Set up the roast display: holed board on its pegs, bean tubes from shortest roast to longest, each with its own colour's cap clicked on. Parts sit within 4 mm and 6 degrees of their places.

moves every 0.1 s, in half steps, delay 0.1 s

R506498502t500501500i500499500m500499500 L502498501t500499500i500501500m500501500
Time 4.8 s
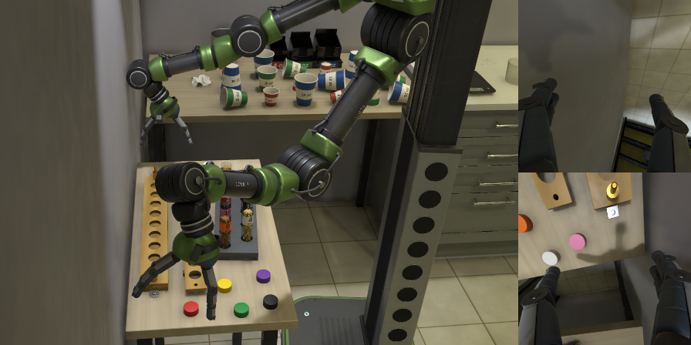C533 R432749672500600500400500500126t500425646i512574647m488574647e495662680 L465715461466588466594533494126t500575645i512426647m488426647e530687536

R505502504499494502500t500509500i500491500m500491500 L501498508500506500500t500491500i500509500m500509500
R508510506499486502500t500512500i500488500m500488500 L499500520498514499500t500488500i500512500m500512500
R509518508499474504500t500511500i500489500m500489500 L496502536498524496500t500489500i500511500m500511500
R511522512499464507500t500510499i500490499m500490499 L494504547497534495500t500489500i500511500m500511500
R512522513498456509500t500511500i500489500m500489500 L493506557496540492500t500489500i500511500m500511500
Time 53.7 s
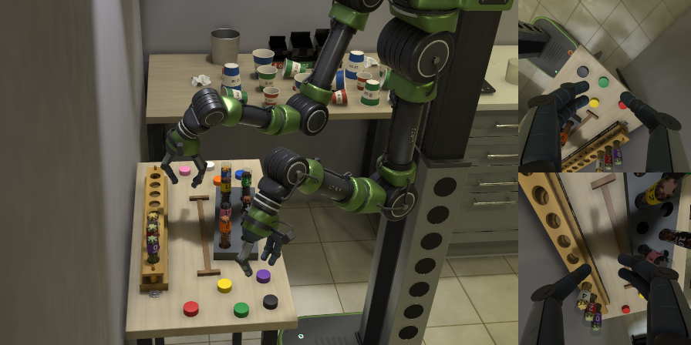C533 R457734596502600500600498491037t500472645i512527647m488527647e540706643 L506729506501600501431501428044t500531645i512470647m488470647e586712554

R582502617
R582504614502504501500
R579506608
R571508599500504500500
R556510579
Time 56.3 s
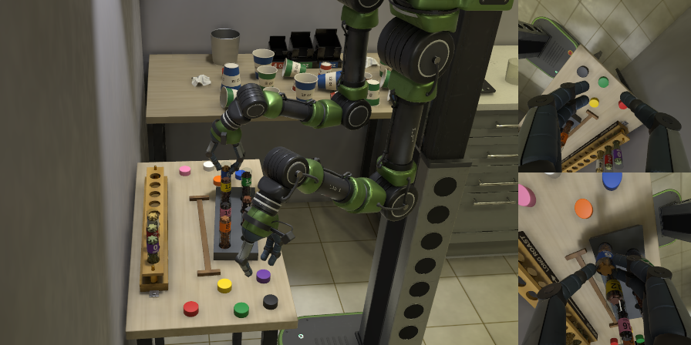C533 R482745631500600500599500487022t500480645i512520646m488519647e574712665 L506729506501600501431501428044t500531645i512470647m488470647e585712554

R486438480t500508497
R462438455t500510497i500492498m500492498
R440446431500498500500t500511496i500491497m500491497
R422456410498496499500
R412466399498494499500i500490497
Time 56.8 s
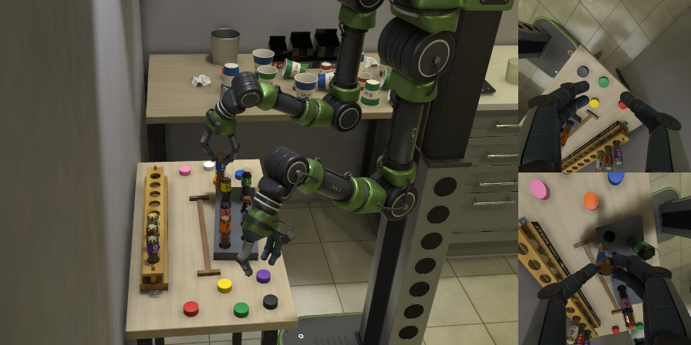C533 R476734625500600500599500487022t500481645i512520646m488519646e564712660 L506728506501600501431501428044t500531645i512470647m488470647e585712554

R409474394500494500500
R409480391500494500500
R409482391500494500500
R407484393498494499500
R407486393497494500500
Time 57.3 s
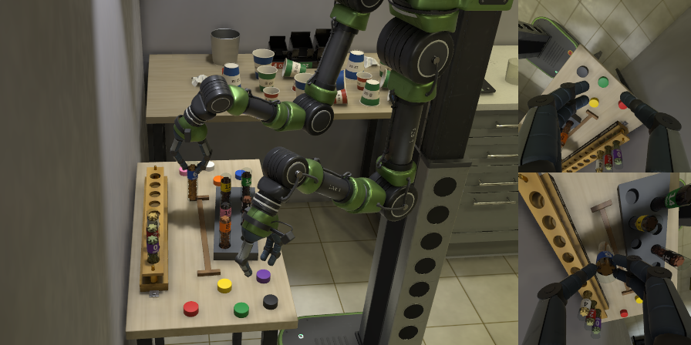C533 R457729603501600501600499491021t500481645i512520646m488519646e541706645 L506729506501600501431501428044t500531645i512470647m488470647e586712554

R409490394499494502500
R418494405499496502500
R432498419
R453506444499498502500
R472512468
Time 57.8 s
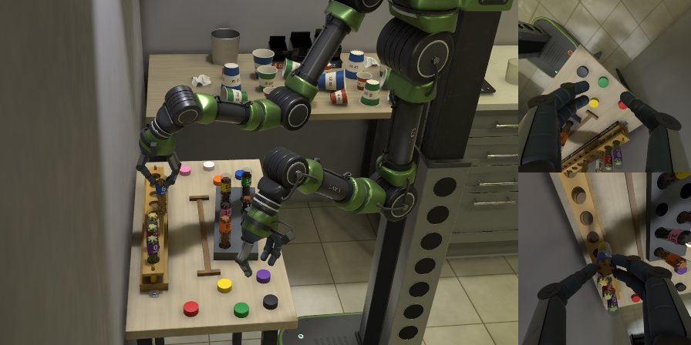C533 R439728582502600501600498495021t500481645i512520646m488519646e523694630 L506729506501600501431501428044t500531645i512470647m488470647e586712554

hold
hold
hold
hold
R502500501
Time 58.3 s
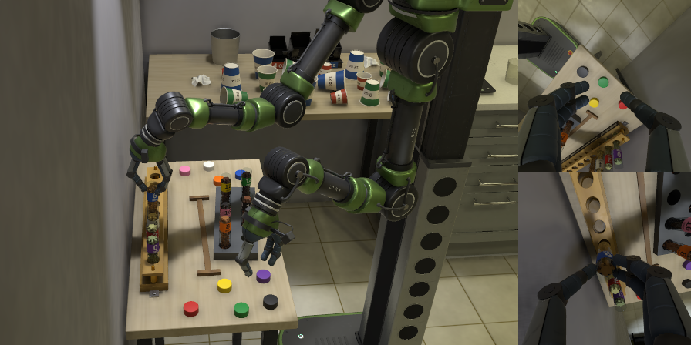C533 R435730578502600500600498495021t500481645i512520646m488519646e520691627 L506729506501600501431501428044t500531645i512470647m488470647e586712555

hold
R502502501
R500506503501500498500
R500516503503500497500
R500528503
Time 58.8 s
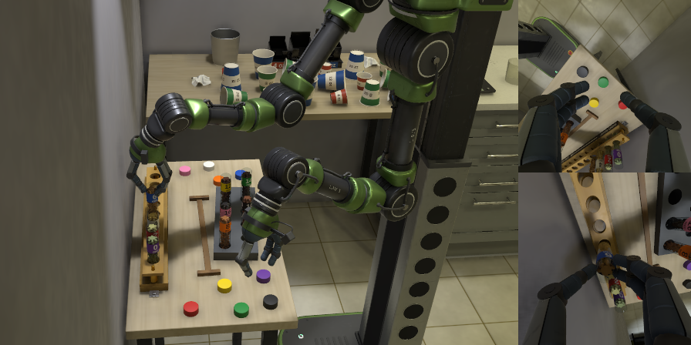C533 R435731578502600501600498495021t500481645i512520646m488519646e520691627 L506729506501600501431501428044t500531645i512470647m488470647e586712554

R500540503
R503552503
R503554503
R503548503
R503534503
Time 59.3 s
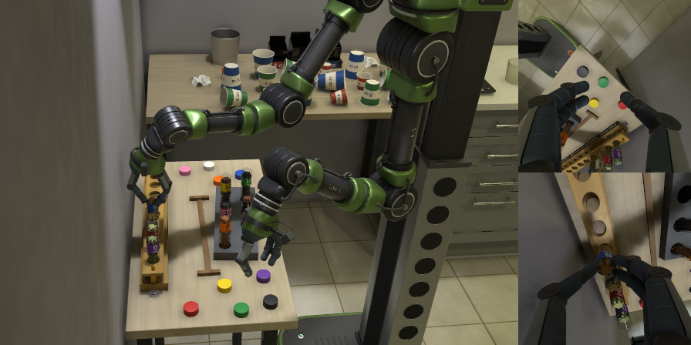C533 R435740578503600502600497495021t500481645i512520646m488519646e521691627 L506729506501600501431501428044t500531645i512470647m488470647e586712554

hold
R503508503
hold
hold
Rt500508498i500493498m500493498
R502498501t500503499i500497499m500498499
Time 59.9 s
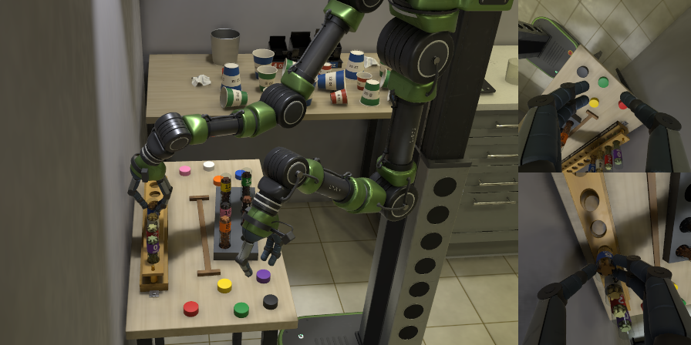C533 R435743578503600501600497495023t500480645i512520646m488520646e521692628 L506729506501600501431501428044t500531645i512470647m488470647e586712555

Rt500499500i500501500m500501500
R502494501t500498500i500502500m500502500
R503480503t500497500i500503500m500503500
R503464503t500496500i500504500m500504500
R512448502t500495500i500505500m500505500
R527440499
R560446491499502502500t500497500i500502500m500503500
R594460485499506502500
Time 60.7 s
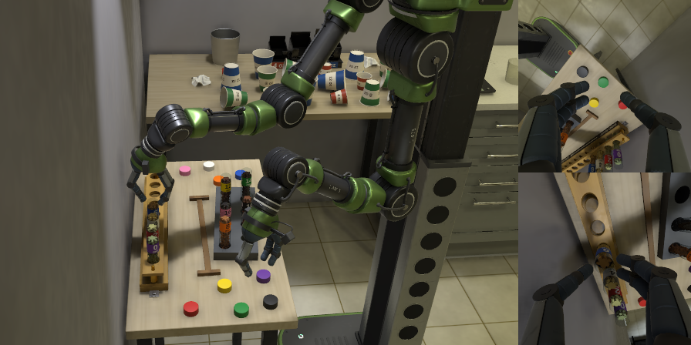C533 R437736578503600501600497495034t500474645i512526647m488525647e522692628 L506729506501600501431501428044t500531645i512470647m488470647e586712554

R620478481499508502500
R636492479499508502500
R640504477499508502500
R640510477499508502500
R633514479
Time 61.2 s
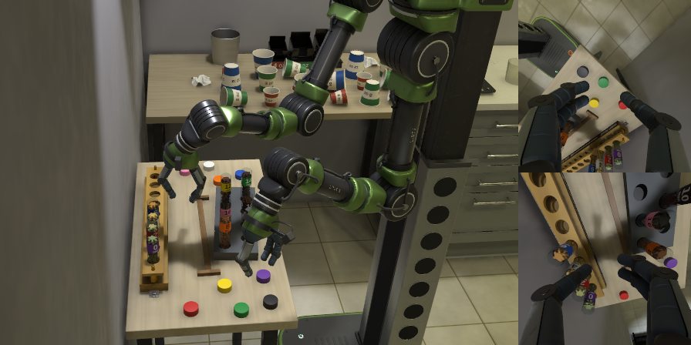C533 R459732573501600500600499491036t500473645i512526647m488526647e536700630 L506729506501600501431501428044t500531645i512470647m488470647e586712554

R620516481500506500500
R595518486
R567518492
R538514495
R518508500
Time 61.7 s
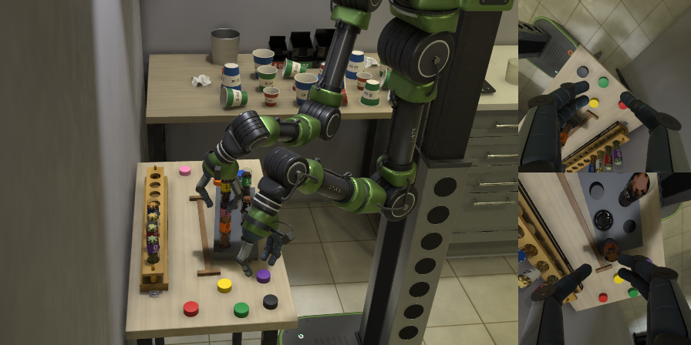C533 R482735569500600500599500487037t500473645i512526647m488526647e548705634 L506729506501600501431501428044t500531645i512470647m488470647e586712554

hold
hold
hold
R502508501
R502520501
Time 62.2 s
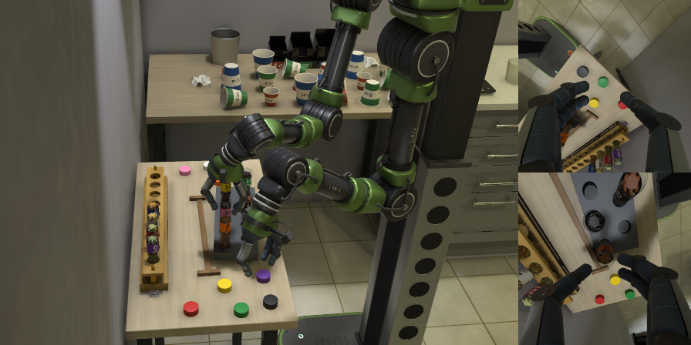C533 R484736569500600500599500487037t500473645i512526647m488526647e549706635 L506729506501600501431501428044t500531645i512470647m488470647e586712554

R502534501
R500542503t500503500i500496500m500496500
R500542503t500504500i500495500m500495500
R500536503t500504500i500495500m500495500
Rt500504500i500495500m500495500
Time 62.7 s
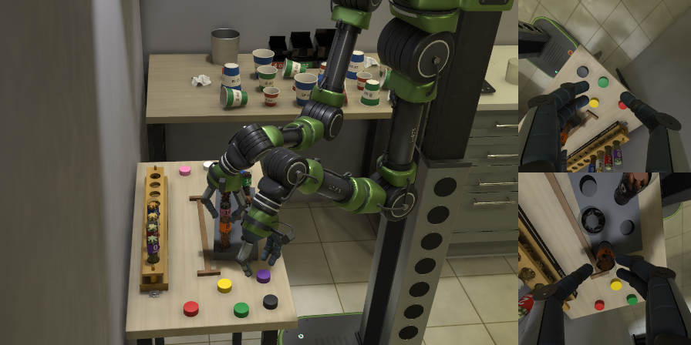C533 R484744569501600500599499487031t500476645i512523647m488523647e549706636 L506729506501600501431501428044t500531645i512470647m488470647e586712554

R503510503t500504500i500495500m500495500
Rt500504500i500495500m500495500
Rt500499500i500500499m500495500
Rt500502499i500498499m500499499
R502496501t500507498i500495498m500496498
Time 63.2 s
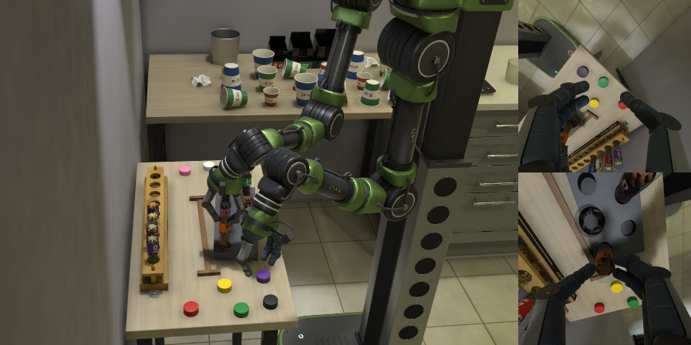C533 R484746569500600500599500487024t500477645i512520647m488518647e550706636 L506729506501600501431501428044t500531645i512470647m488470647e586712554

R500484503t500512497i500492498m500494498
R500468503t500509497i500494498m500495498
R496456505i500493498m500494498
R488452508t500506498
R460452519t500508498i500492498m500493498
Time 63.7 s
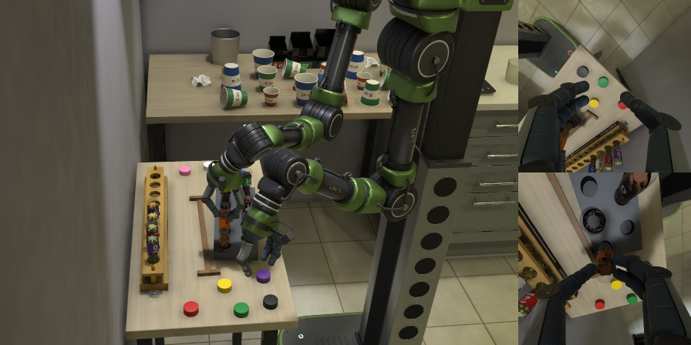C533 R484741569500600500599500487022t500480645i512519646m488518646e549706636 L506729506501600501431501428044t500531645i512470647m488470647e586712554

R432456531500498500500t500509497i500491498m500492498
R403460544500496500500t500510496i500490497m500491497
R385464552500494500500i500491497
R377468556500492500500
R373470557500492500500t500510497
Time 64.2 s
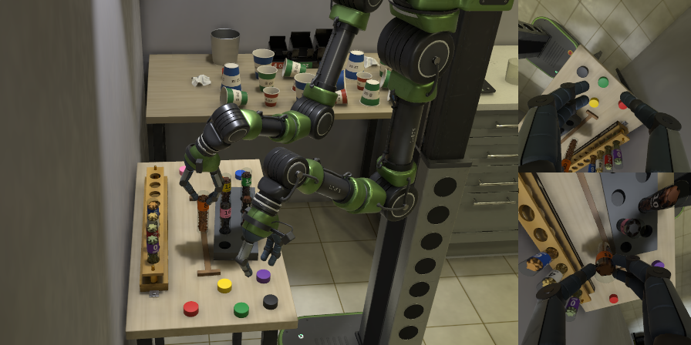C533 R467733576501600500599499489021t500480644i512519646m488518646e542704634 L506729506501600501431501428044t500531645i512470647m488470647e586712554

R373472557500492500500
R374476556500492500500
R385482552
R403488544499496502500
R433500533
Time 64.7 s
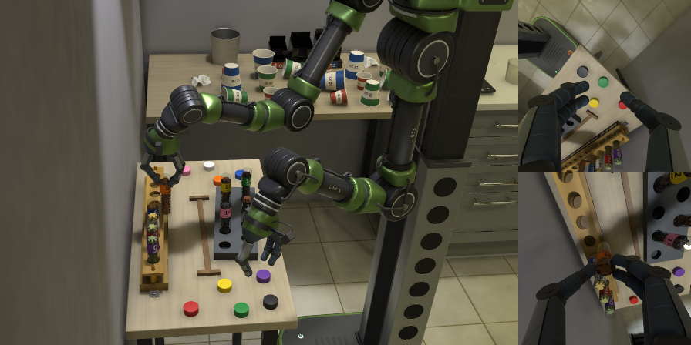C533 R441728587502600500600498494022t500480645i512519646m488518646e527697633 L506729506501600501431501428044t500531645i512470647m488470647e586712554

R462508520
hold
R496504505
hold
hold
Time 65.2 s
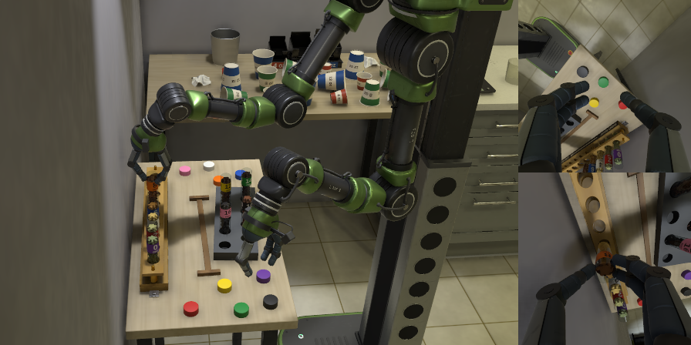C533 R434729590501600500600499495022t500480645i512519646m488518646e522695634 L506729506501600501431501428044t500531645i512470647m488470647e586712555

hold
R502500501501500498500
R502502501503500497500
R502506501
R502510501
R502522501501500498500
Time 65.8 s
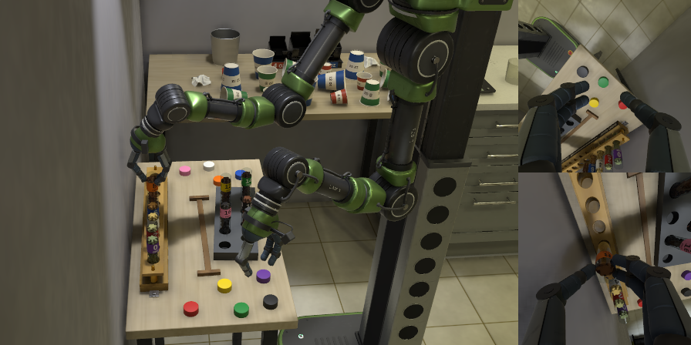C533 R434730590503600501600497495022t500480645i512519646m488518646e521694633 L506729506501600501431501428044t500531645i512470647m488470647e586712554

R502534501
R503546503
R503552503
R503548503
R503540503
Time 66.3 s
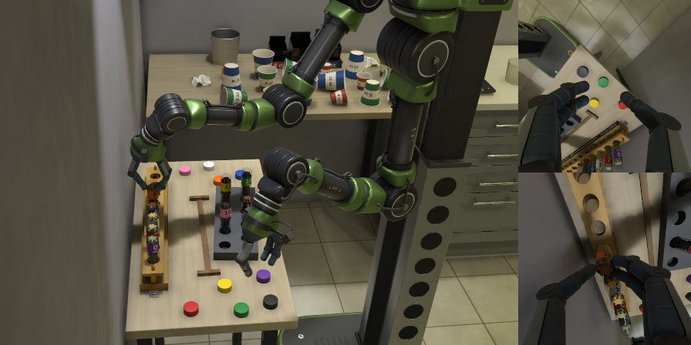C533 R434738590503600501600497495022t500480645i512519646m488518646e522695634 L506729506501600501431501428044t500531645i512470647m488470647e586712554

R503524503
R503512503
hold
hold
hold
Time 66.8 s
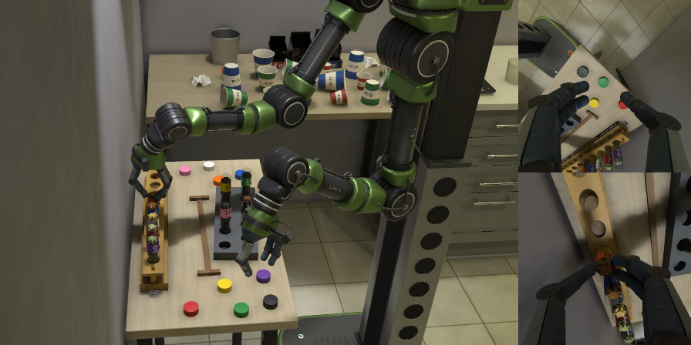C533 R434743590503600501600497495022t500480645i512519646m488518646e523695634 L506729506501600501431501428044t500531645i512470647m488470647e586712554

Rt500508498i500493498m500494498
R502496501t500503499i500498499m500498499
Rt500499500i500501500m500501500
R502494501t500498500i500502500m500502500
R502484501t500497500i500503500m500503500
R503470503t500496500i500504500m500504500
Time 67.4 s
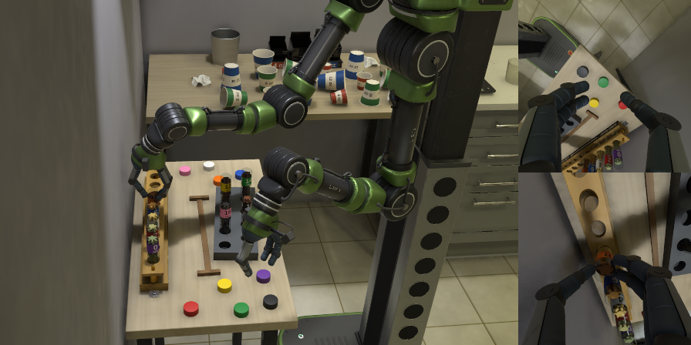C533 R434743590503600501600497495025t500478645i512520647m488519646e523695634 L506729506501600501431501428044t500531645i512470647m488470647e586712554

R509454502t500495500i500505500m500506500
R519444503t500497500
R546448505i500503500
R576458506500502500500t500499500m500502500
R604472507499504502500
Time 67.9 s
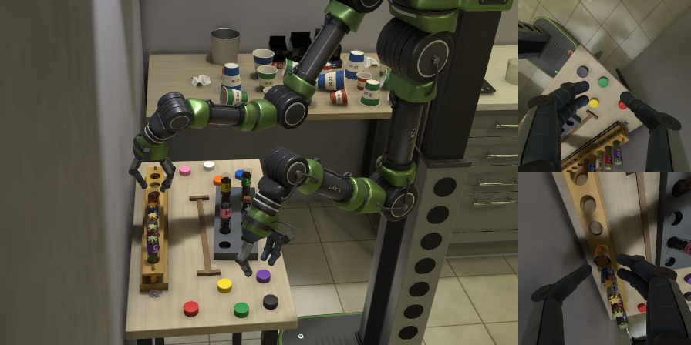C533 R436735590503600501600497495035t500473645i512526647m488525646e524696634 L506729506501600501431501428044t500531645i512470647m488470647e586712554

R620484507
R630494508500504503500
R633500507500506503500
R633504507
R631508509500506500500
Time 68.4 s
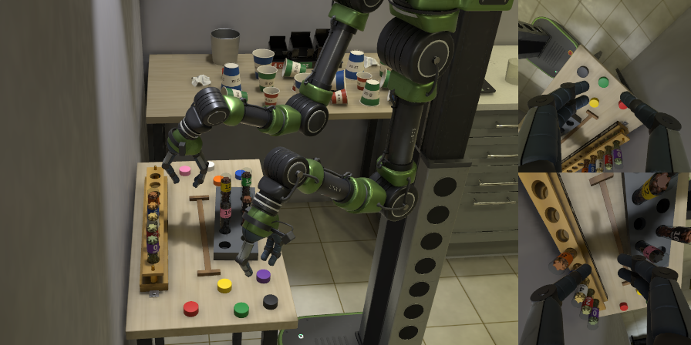C533 R460731591501600501600499492037t500473645i512526647m488526646e540705640 L506728506501600501431501428044t500531645i512470647m488470647e586712554

R631510509500506500500
R630512508500506500500
R623512507
R611514508500504500500
R586516507
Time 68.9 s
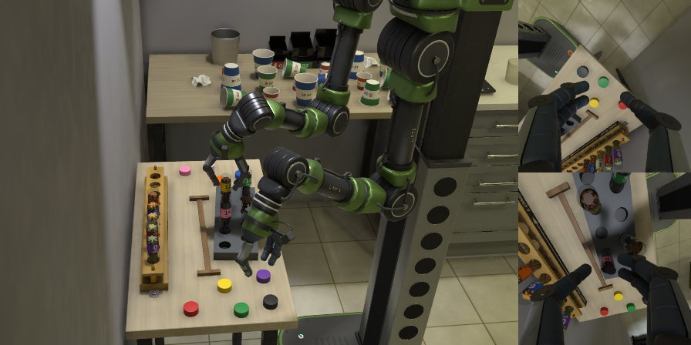C533 R486733592500600501599500488037t500473645i512526647m488526646e557710650 L506729506501600501431501428044t500531645i512470647m488470647e586712554

R559516505
R533512502
R516506503498500499500
hold
hold
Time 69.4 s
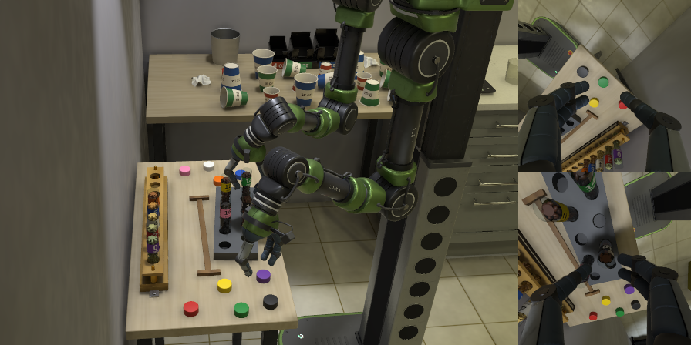C533 R498736593500600500599500487037t500473645i512526647m488526646e563711656 L506729506501600501431501428044t500531645i512470647m488470647e585712554

hold
R502508501
R500520500
R500536500
R500544500t500503500i500496500m500496500
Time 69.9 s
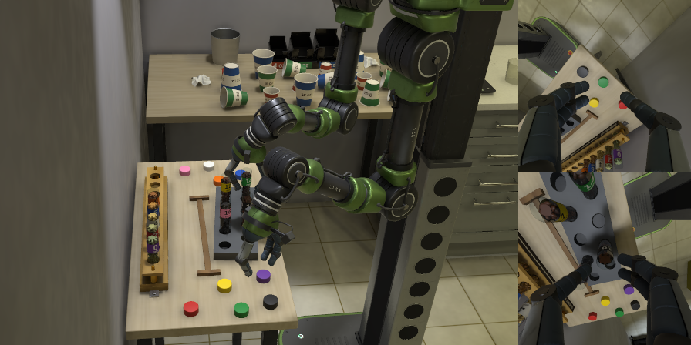C533 R498737593500600500599500487037t500473645i512526647m488526646e563711656 L506729506501600501431501428044t500531645i512470647m488470647e585712554

R502542501t500504500i500495500m500495500
R503536503i500495500
R503522503500502500500t500504501i500495500m500495500
Rt500504501i500495500m500495500
Rt500504500i500495500
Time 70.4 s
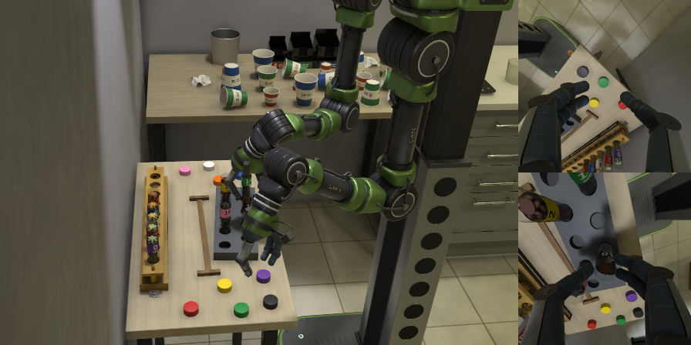C533 R498745593500600500599500487028t500476645i512521647m488522646e565712658 L506729506501600501431501428044t500531645i512470647m488470647e585712554

R502498501500500500500t500501500i500495500m500495500
Rt500503499i500498499m500499499
R502496501t500508497i500495498m500496498
R502484501t500513495i500492497m500493497
R502464501t500513495i500491497m500492497
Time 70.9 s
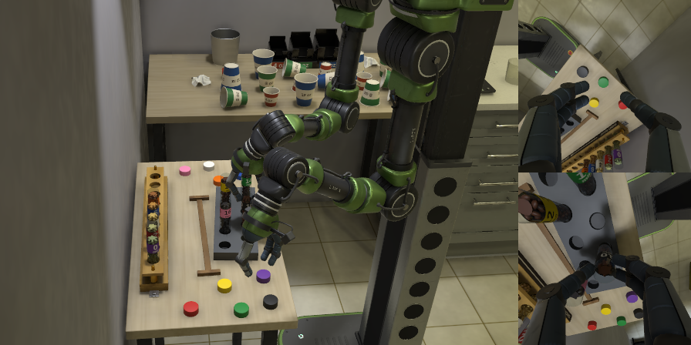C533 R498745593500600500599500487023t500479645i512519647m488519646e565712658 L506729506501600501431501428044t500531645i512470647m488470647e585712554

R500434500
R496406502500498500500t500511497m500491498
R485384503
R472374505500496500500
R448380509
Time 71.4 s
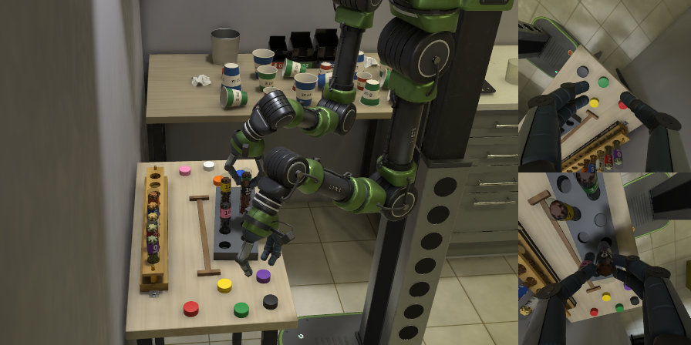C533 R497729593500600500599500487021t500480645i512519647m488519647e562711654 L506728506501600501431501428044t500531645i512470647m488470647e585712554

R423394514501496498500
R398422518501496498500
R380452521500496500500
R370484521500494500500
R367506521
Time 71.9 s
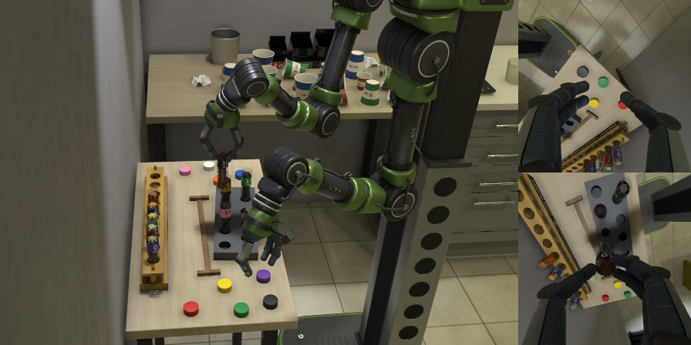C533 R478712595501600500600499490021t500480645i512519647m488518647e547707642 L506729506501600501431501428044t500531645i512470647m488470647e585712554

R367522521500496500500
R368532522499496502500
R370540521499496502500
R373546521499496502500
R381554520499496502500
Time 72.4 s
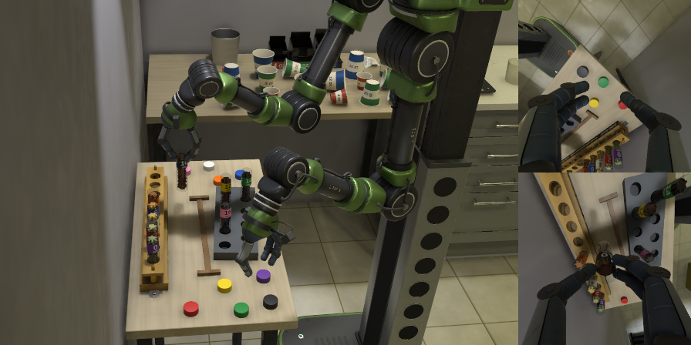C533 R450717599502600500600498493021t500480645i512519647m488518647e533702639 L506729506501600501431501428044t500531645i512470647m488470647e586712554

R396558517
R427556512499498502500
R458548506
R482530503
R496516502
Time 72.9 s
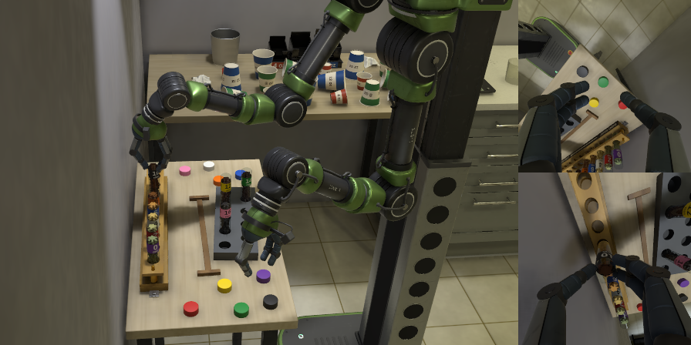C533 R433728602502600500600498495021t500480645i512519647m488518647e523697639 L505729506501600501431501428044t500531645i512470647m488470647e586712555

hold
hold
hold
hold
R503504503
R503510503498500499500
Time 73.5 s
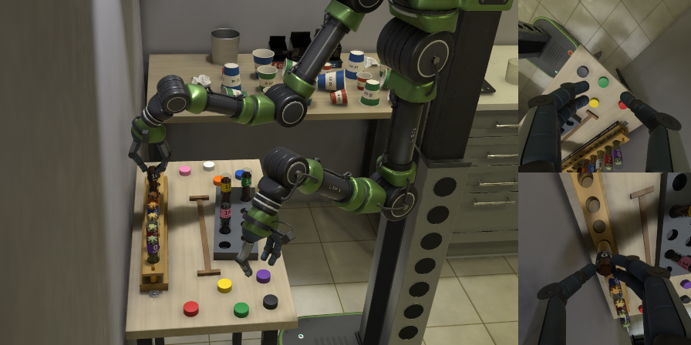C533 R432730602502600500600498495021t500480645i512519647m488518647e523697639 L506729506501600501431501428044t500531645i512470647m488470647e586712554

R502522504
R500534503
R502548501
R502556501
R503552503t500510497i500490496m500491496
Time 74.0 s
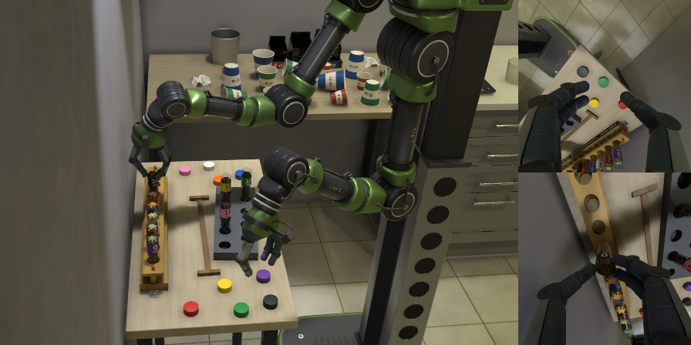C533 R432735602503600499600497495021t500480645i512519647m488518647e524698640 L506729506501600501431501428044t500531645i512470647m488470647e586712554

R503542503
R503526503
hold
hold
hold
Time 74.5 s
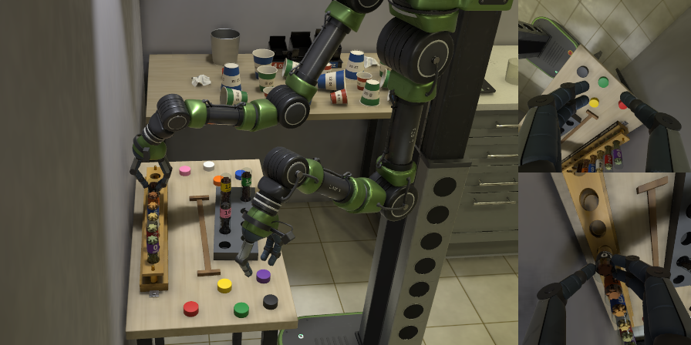C533 R432743602503600499600497495021t500480645i512518646m488518646e525699641 L506729506501600501431501428044t500531645i512470647m488470647e586712554

R502498501t500508498i500493498m500493498
Rt500503499i500498499m500498499
R502496501t500499500i500501500m500501500
R502494501t500498500i500502500m500502500
R502480501t500497500i500503500m500503500
R504464501t500496500i500504500m500504500
R515446504t500495500i500506500m500506500
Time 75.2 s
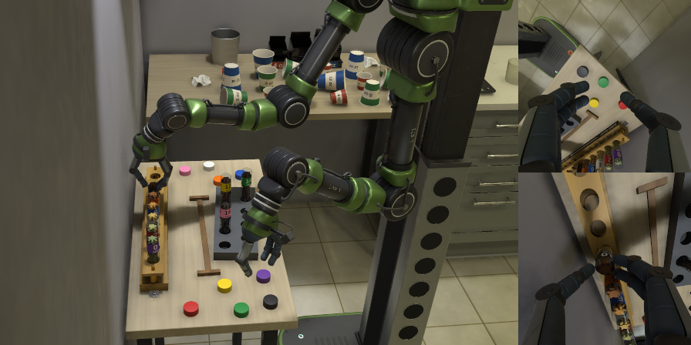C533 R432742602502600499600498495027t500477645i512521646m488521646e525699641 L506729506501600501431501428044t500531645i512470647m488470647e586712554

R529440509
R564448517500502500500
R596462526500504500500
R623480534500506500500
R637492540502508501500
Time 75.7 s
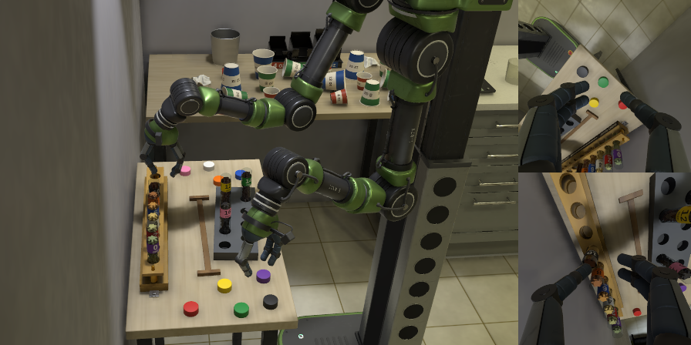C533 R443732605502600499600498494037t500472646i512526646m488526646e530702642 L506729506501600501431501428044t500531645i512470647m488470647e586712554

R642504539502508501500
R642510539502508501500
R635516538500508500500
R625518535
R597520527501504498500
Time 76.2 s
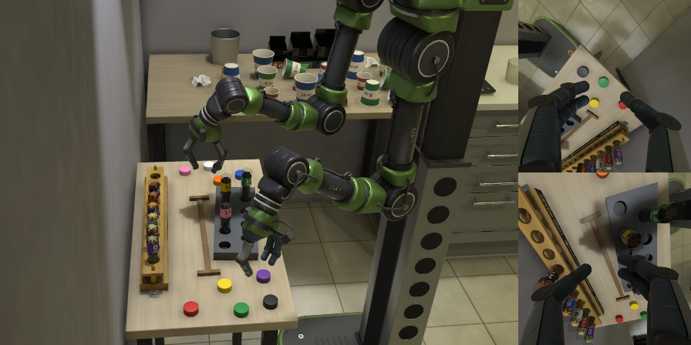C533 R471733612500600499599500488037t500472646i512526646m488526646e553710653 L506728506501600501431501428044t500531645i512470647m488470647e586712554

R570518520
R539514512
hold
R506502502
hold
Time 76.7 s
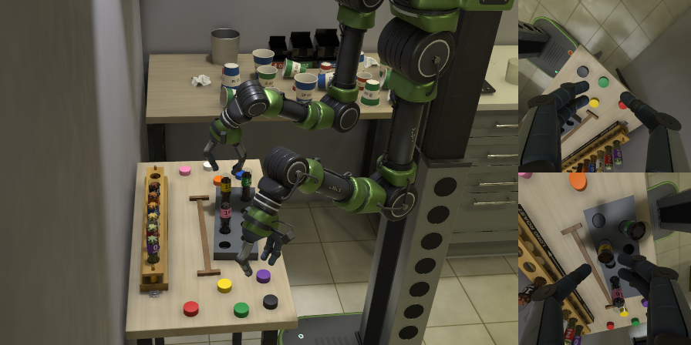C533 R482736616501600500599499487037t500472646i512526646m488526646e565712660 L506728506501600501431501428044t500531645i512470647m488470647e585712554

hold
hold
R503508503499502502500
R503520503
R503536503
R503544503t500504500i500496500m500497500
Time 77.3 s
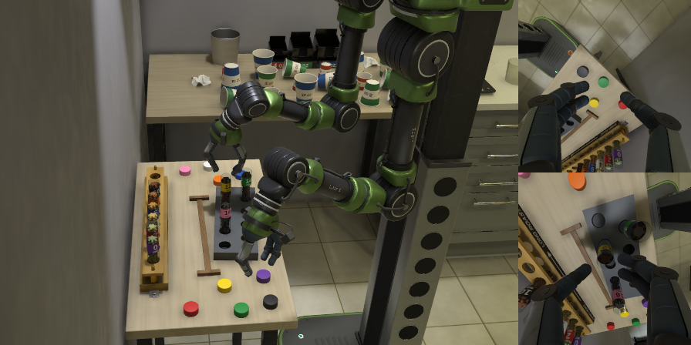C533 R482737616500600500599500487037t500472646i512526646m488526646e565712661 L506728506501600501431501428044t500531645i512470647m488470647e586712554

R502542501t500505500i500495500m500496500
R503534500t500505500
R503522500t500505500i500495500m500496500
Rt500505500i500495500m500496500
R502502501t500505500i500495500
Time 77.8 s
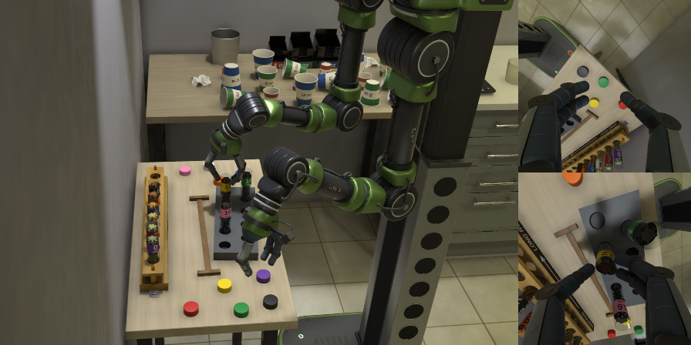C533 R482745616500600500599500486028t500478646i512522646m488522646e567712662 L506729506501600501431501428044t500531645i512470647m488470647e585712554

Rt500499500i500501500m500496501
Rt500499500i500501500m500496501
R502498501t500504499i500497499m500499500
R502484501t500510497i500493498m500497498
R502470501
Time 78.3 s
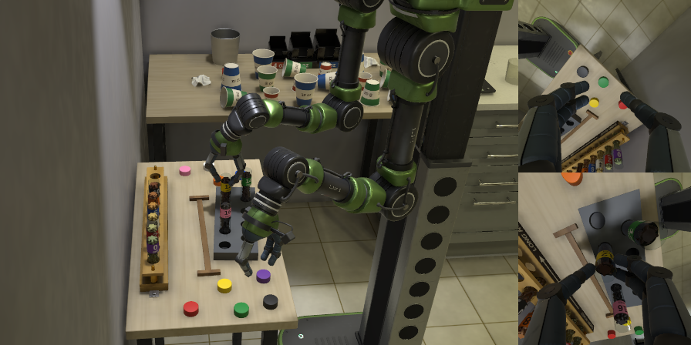C533 R482745616500600500599500486024t500479646i512521647m488519647e567712662 L506729506501600501431501428044t500531645i512470647m488470647e585712554

R497456500t500509497i500493498m500495498
R489452501i500492498m500494498
R462454499500498500500t500509497i500491498
R432456500i500490497m500493497
R402462498500496500500t500511496m500492497
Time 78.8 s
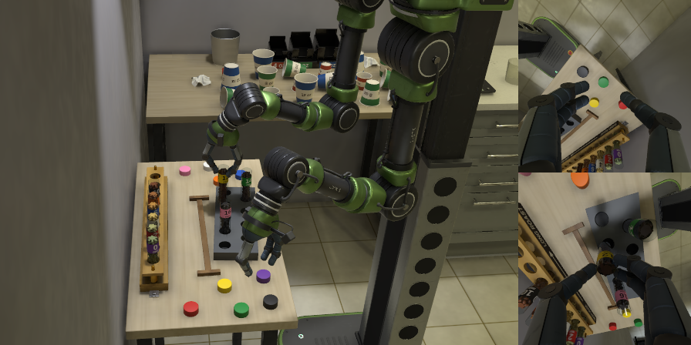C533 R479737615500600500599500487022t500481645i512520647m488520646e564712660 L506728506501600501431501428044t500531645i512470647m488470647e585712554

R382464497500494500500i500489496
R371466498500492500500
R366468497500492500500
R366472497500492500500
R368474498500492500500
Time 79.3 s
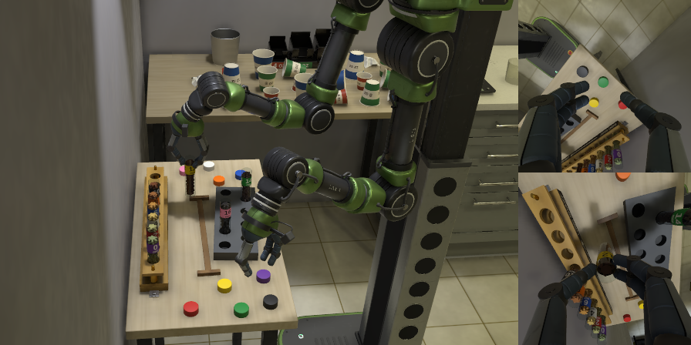C533 R454731614501600500600499491021t500481645i512520647m488519646e544708650 L505729506501600501431501428044t500531645i512470647m488470647e586712554

R382482500
R401488500499496502500
R432500500
R462508499
hold
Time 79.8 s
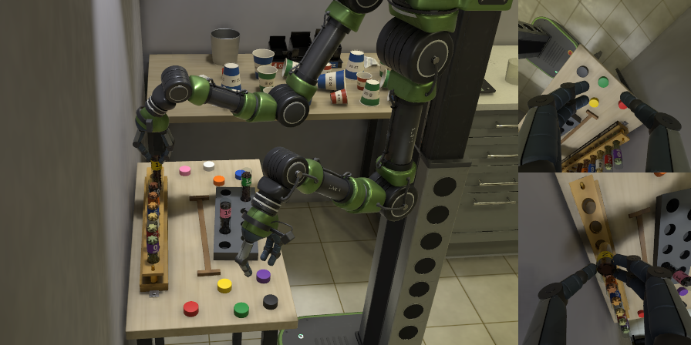C533 R432729614502600500600498495021t500481645i512520647m488519646e525700645 L505729506501600501431501428044t500531645i512470647m488470647e586712554

R497504500
hold
hold
hold
R499500502506498500500
R499502502508498499500
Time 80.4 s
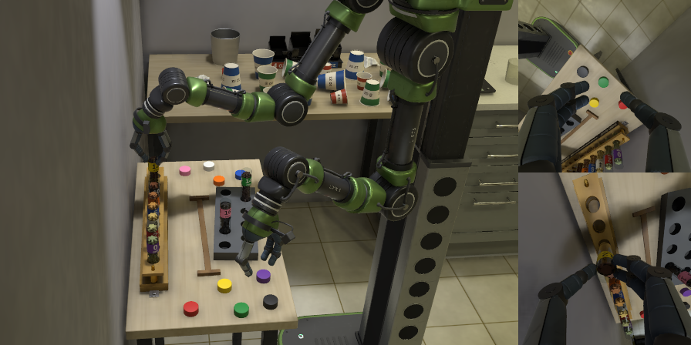C533 R431730614501600499600499495021t500481645i512520647m488519646e524699645 L506729506501600501431501428044t500531645i512470647m488470647e586712554

R500506500
R502514501504500501500
R502524501
R502536501
R502546501
